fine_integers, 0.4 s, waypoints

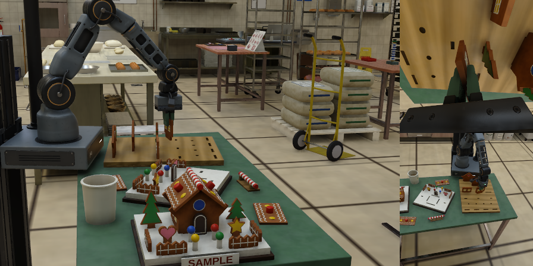R 432 179 121, 1 1 -100, -93 -36 -1, 7. Base. Camera 551 -1713 559, 0 97 -25, 100 0 1
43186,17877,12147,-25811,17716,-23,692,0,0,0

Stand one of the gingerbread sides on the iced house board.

49161,3934,12842,-28692,12773,-169,447,-1,-1,-2
